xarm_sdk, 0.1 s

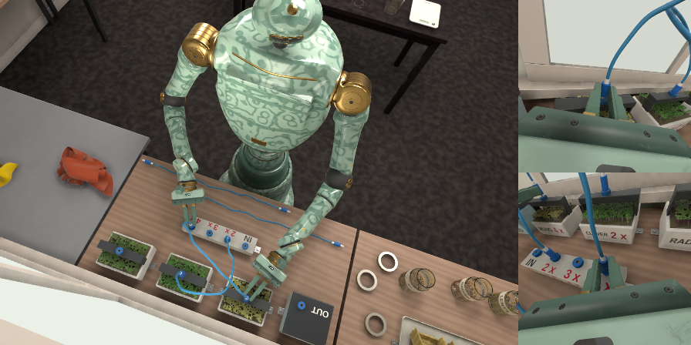R 485 -131 77, 78 40 -48, 45 -89 0, 14. L 648 154 138, 93 -35 -11, -35 -94 0, 14. Base. Camera 747 139 1226, -43 -8 -90, -34 94 7
right.set_servo_cartesian([485.4, -131.0, 77.1, -179.7, -61.2, 26.8])
right.set_gripper_position(110)
left.set_servo_cartesian([648.4, 153.6, 138.3, 178.3, -83.8, -18.8])
left.set_gripper_position(111)
base.move(0.0, 0.0, 0.0)

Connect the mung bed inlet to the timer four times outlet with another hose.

right.set_servo_cartesian([486.8, -131.1, 61.6, -179.8, -59.2, 21.9])
right.set_gripper_position(0)
left.set_servo_cartesian([650.0, 152.8, 125.4, 177.3, -82.2, -15.4])
left.set_gripper_position(38)
base.move(0.1, 0.0, 0.0)
